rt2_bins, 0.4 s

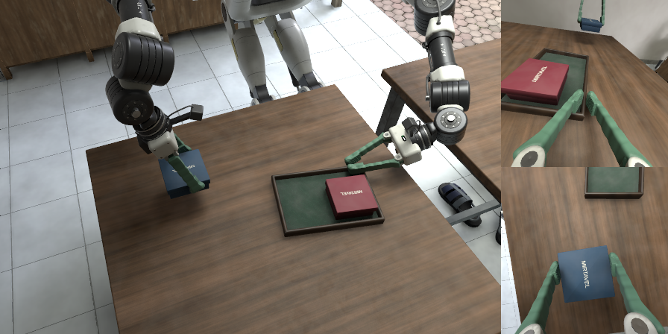R 681 -525 102, 1 34 -94, 100 -3 0, 99. L 762 -125 28, -20 -88 -42, -98 22 0, 7. Camera 1281 -614 825, -59 24 -77, 37 93 0

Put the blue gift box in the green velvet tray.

0 151 168 128 129 128 118 58 128 128 128 128 128 128 246
